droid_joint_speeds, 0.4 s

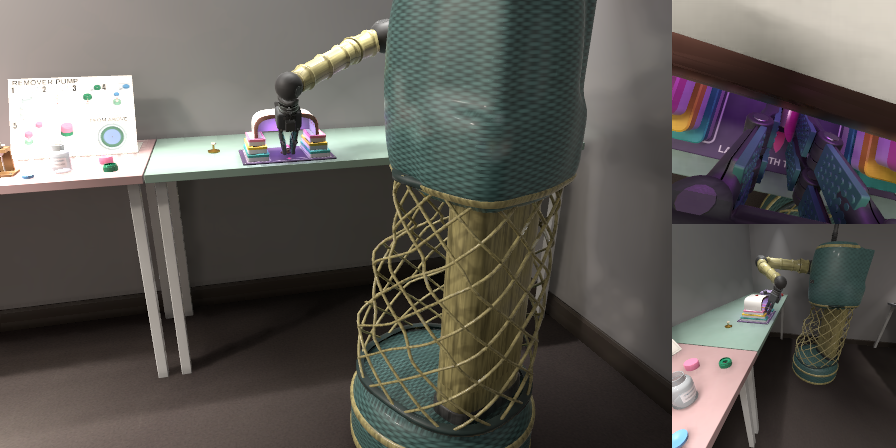R joints 93 13 73 113 67 90 -51, 626 106 847, 37 -20 -91, -45 -90 1, 17. Torso joints 626. Base. Camera -824 1096 1233, 72 -59 -36, -64 -77 -1

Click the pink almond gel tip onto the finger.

[0.00, 0.00, 0.00, 0.00, 0.00, 0.00, 0.00, 0.86, 0.000, 0.000, 0.000, 0.000]
